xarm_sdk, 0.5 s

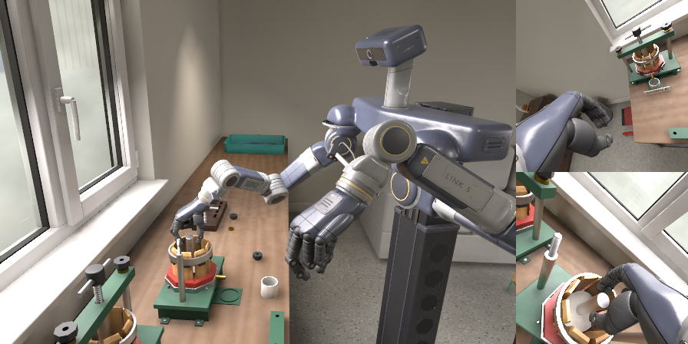R 594 -127 197, 0 3 -100, 99 -17 -1, 36, tips 15 21 125, 23 72 125, 7 72 125, -10 41 64, -22 40 58. L 397 380 404, 0 0 -100, -98 -17 0, 16, tips 15 -31 125, 24 -63 125, 6 -63 125, -10 -41 66, -21 -39 60. Base. Camera 590 855 735, -20 -93 -31, -98 21 1
right.set_servo_cartesian([593.9, -127.3, 196.7, -179.6, -1.7, 80.4])
right.set_gripper_position(318)
right.move_thumb(15.0, 21.4, 124.5)
right.move_index(23.4, 72.4, 125.2)
right.move_middle(6.6, 72.2, 125.3)
right.move_ring(-9.9, 41.0, 64.1)
right.move_little(-21.7, 39.5, 58.4)
left.set_servo_cartesian([396.5, 380.5, 403.7, -179.9, 0.0, -80.0])
left.set_gripper_position(144)
left.move_thumb(15.2, -31.3, 124.8)
left.move_index(23.9, -62.5, 125.3)
left.move_middle(6.1, -62.6, 125.2)
left.move_ring(-9.8, -40.6, 65.7)
left.move_little(-21.1, -39.0, 59.5)
base.move(0.0, 0.0, 0.0)

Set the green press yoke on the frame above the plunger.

right.set_servo_cartesian([592.5, -125.2, 234.6, -179.6, -1.7, 80.4])
right.set_gripper_position(511)
right.move_thumb(15.0, 10.4, 124.5)
right.move_index(23.4, 83.4, 125.2)
right.move_middle(6.6, 83.2, 125.3)
right.move_ring(-9.9, 40.0, 65.7)
right.move_little(-21.5, 39.6, 58.5)
left.set_gripper_position(147)
left.move_thumb(15.4, -32.0, 124.8)
left.move_index(23.9, -62.6, 125.3)
left.move_middle(6.0, -63.3, 125.2)
left.move_ring(-9.8, -40.7, 65.9)
left.move_little(-20.8, -38.9, 59.5)
